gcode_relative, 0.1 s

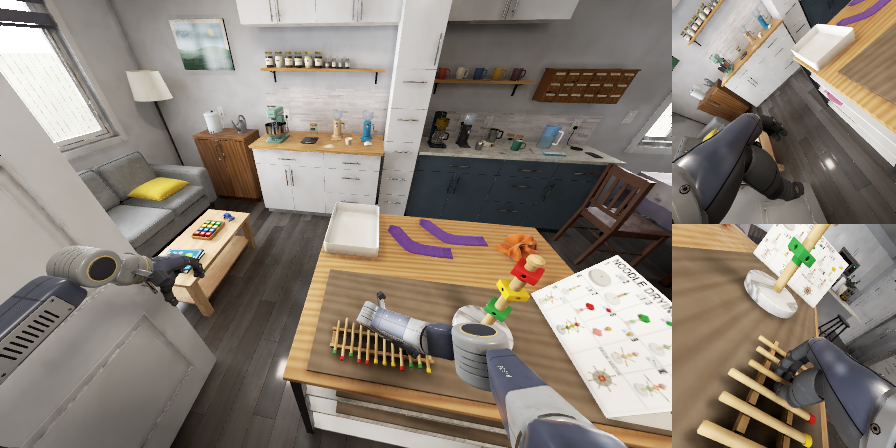R 476 -251 904, -3 -17 -98, -15 -97 17, 5, tips 15 37 124, 24 56 125, 6 57 125, -9 40 59, -21 39 53. L 496 401 1212, 2 3 -100, -98 20 -1, 74, tips 15 -2 124, 24 -91 125, 7 -91 126, -10 -40 66, -21 -39 60. Base. Head 0 37. Camera 121 2 1711, 79 0 -61, 0 -100 0

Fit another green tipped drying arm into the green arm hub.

T1 G91 G1 X0.2 Y0.1 Z6.4 A0.0 B0.0 C0.0 S0.0
T2 G91 G1 X0.0 Y0.0 Z0.0 A0.0 B0.0 C0.0 S73.9
